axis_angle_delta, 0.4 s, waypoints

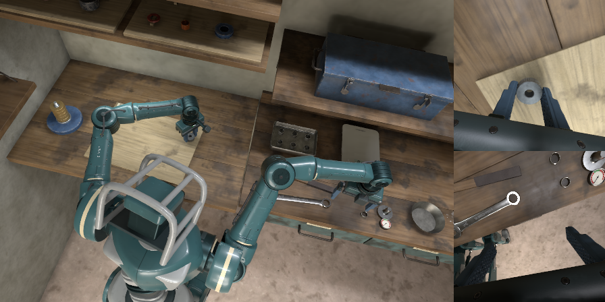R 391 -545 1073, 0 0 -100, 0 -100 0, 110. L 516 108 919, 0 1 -100, -87 50 1, 37. Base. Camera -185 -211 2096, 50 11 -86, 34 -94 8

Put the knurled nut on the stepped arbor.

right position: 0.0 0.0 0.0
left position: -1.0 4.6 4.1; rotation: 0.00 -0.01 1.00 10.8; gripper: 2.7
